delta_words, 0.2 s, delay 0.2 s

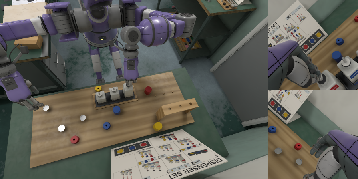R -368 527 192, 0 100 0, 43 0 -90, 50, tips 15 14 125, 24 79 125, 7 79 125, -10 40 66. L 11 572 315, 3 100 2, -9 -1 100, 0, tips 15 -38 124, 23 -48 125, 7 -53 125, -10 -41 60. Base. Camera 766, 6 90 42, 100 -7 0

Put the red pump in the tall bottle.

R right 0 open 1t500500500i500500500m500499500r500500500 L down 18t501495499i500498500m500503498r500500500 B500500500
